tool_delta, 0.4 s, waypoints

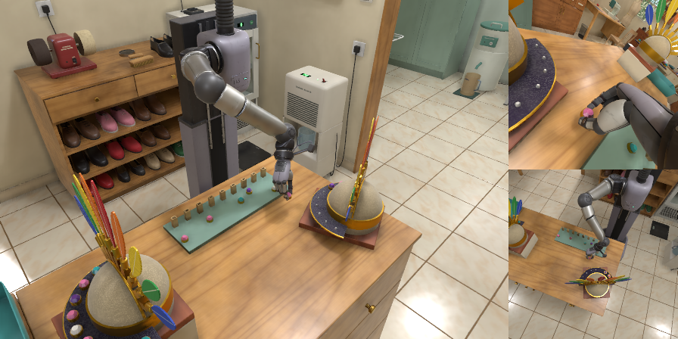R 106 762 915, 23 97 -11, -43 0 -90, 9, tips 13 23 105, 13 54 106, 5 37 55, -8 36 49. Base. Camera 839, -1 58 81, 100 1 0

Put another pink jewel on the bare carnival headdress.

R571432513501501500491t501512497i502489496m500501499r500500499 B500500500
